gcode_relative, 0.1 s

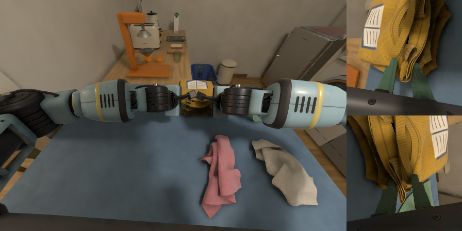R 625 -150 868, 74 2 -67, 67 1 74, 24. L 623 -18 870, 68 -40 -61, -67 -2 -74, 24. Base. Head 3 48. Camera 219 4 1224, 67 3 -74, 5 -100 0

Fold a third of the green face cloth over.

T1 G91 G1 X-4.2 Y0.3 Z-0.5 A-0.1 B1.2 C0.0 S24.0
T2 G91 G1 X-4.8 Y0.7 Z0.1 A-0.1 B1.3 C0.0 S24.5
